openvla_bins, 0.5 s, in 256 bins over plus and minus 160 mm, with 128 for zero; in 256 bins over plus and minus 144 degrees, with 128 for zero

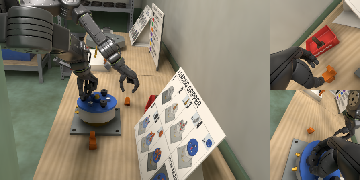R -197 22 1018, -14 95 26, 37 -20 91, 20, tips 6 24 103, 20 57 105, 5 56 105, -8 34 51, -18 34 46. L -30 -1 1193, -7 90 43, -100 -7 -2, 32, tips 13 -17 104, 20 -61 105, 6 -62 105, -8 -34 56, -18 -33 50. Base. Camera 1447, 7 -90 -43

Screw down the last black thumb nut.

128 128 126 125 174 150 8 131 129 128 128 127 128 128 128 128 128 129 127 128 128 127 128 128 127 128 128 128 102 128 128 128 128 128 128 128 128 128 128 128 128 128 128 128 128 128 128
